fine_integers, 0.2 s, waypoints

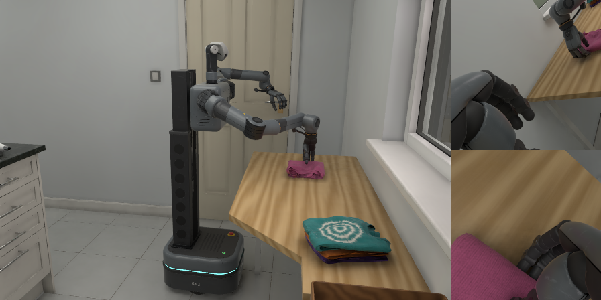R 584 -92 25, 1 -45 -89, 0 89 -45, 30, tips 17 23 123, 26 70 124, 6 70 124, -15 70 121. L 391 453 227, 25 -23 -94, -69 64 -34, 35, tips 16 -21 124, 26 -73 125, 6 -73 125, -15 -73 121. Base. Camera 552 -2085 614, -19 95 -26, 98 20 0
58417,-9232,2474,-97,30461,-7207,3031,1660,2329,12336,2562,6980,12409,560,7039,12441,-1468,7044,12088,39132,45320,22741,-11847,27158,-4679,3523,1641,-2113,12364,2591,-7306,12474,560,-7266,12454,-1494,-7332,12091,0,0,0

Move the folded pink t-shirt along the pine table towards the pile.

58440,-9353,2109,-241,30517,-7217,2976,1715,2570,12336,2545,6822,12502,560,7031,12445,-1473,6790,12090,39138,45323,22739,-11847,27159,-4677,3457,1651,-2117,12366,2567,-7256,12469,560,-7132,12448,-1484,-7315,12087,1,0,-9
